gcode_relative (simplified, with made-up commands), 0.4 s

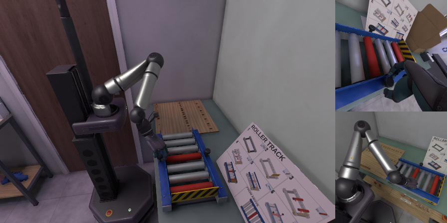R 338 -266 112, -2 -1 -100, 70 -72 -1, 37, tips 15 21 124, 24 73 125, 6 73 126, -10 40 66, -22 40 59. Base. Camera 325 -833 745, 9 83 -55, 99 -13 -3

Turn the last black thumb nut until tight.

G91 G1 X0.4 Y-1.3 Z-1.2 A0.5 B-0.2 C45.1 S37.6
